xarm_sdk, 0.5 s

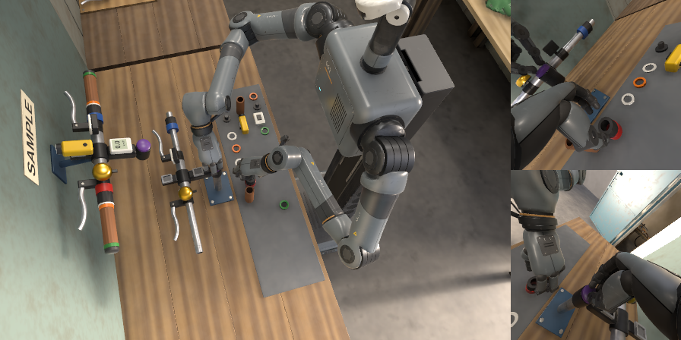R 478 2 1068, 0 1 -100, -3 100 1, 6, tips 17 35 123, 24 57 124, 6 57 124, -13 40 66. L 358 9 940, 0 0 -100, -93 36 0, 49, tips 17 -14 123, 27 -80 124, 6 -80 124, -13 -40 66. Base. Camera 521 539 2210, -13 -39 -91, -97 25 3
right.set_servo_cartesian([477.7, 2.2, 1068.2, 179.5, 0.3, -178.4])
right.set_gripper_position(51)
right.move_thumb(17.0, 34.7, 123.0)
right.move_index(24.4, 56.7, 124.0)
right.move_middle(5.6, 57.2, 124.0)
right.move_ring(-13.1, 40.2, 65.6)
left.set_servo_cartesian([357.5, 8.5, 939.6, -179.8, 0.1, -111.1])
left.set_gripper_position(436)
left.move_thumb(16.9, -13.9, 123.2)
left.move_index(26.5, -79.5, 124.5)
left.move_middle(5.6, -79.6, 124.4)
left.move_ring(-13.1, -40.3, 66.5)
base.move(0.0, 0.0, 0.0)

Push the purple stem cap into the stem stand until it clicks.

right.set_servo_cartesian([477.2, 1.9, 1047.2, 179.7, 0.1, -178.5])
right.set_gripper_position(0)
right.move_thumb(17.0, 39.8, 122.0)
right.move_index(24.4, 56.0, 124.1)
right.move_middle(5.6, 55.9, 124.0)
right.move_ring(-13.1, 40.2, 62.4)
left.set_servo_cartesian([358.2, 8.7, 939.1, -179.9, 0.1, -111.1])
left.set_gripper_position(437)
left.move_thumb(17.0, -13.7, 123.2)
left.move_index(27.0, -79.6, 124.5)
left.move_ring(-13.2, -40.3, 66.3)
